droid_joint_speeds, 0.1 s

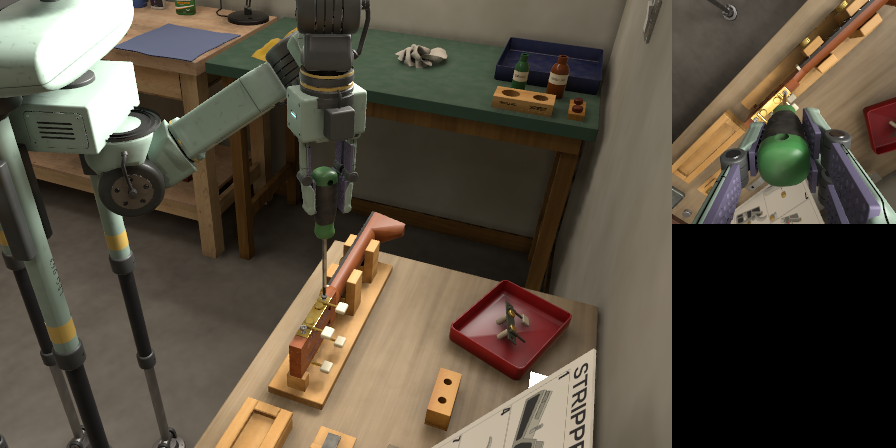R joints -22 119 59 90 58 115 158, 586 -230 278, 0 -4 -100, 88 47 -1, 31. Torso joints 617. Base. Camera 626 -892 689, -3 82 -57, 100 6 3

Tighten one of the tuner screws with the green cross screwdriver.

[-0.20, 0.31, 0.24, -0.01, -0.27, -0.27, -1.91, 0.82, -0.002, 0.000, 0.000, 0.00]
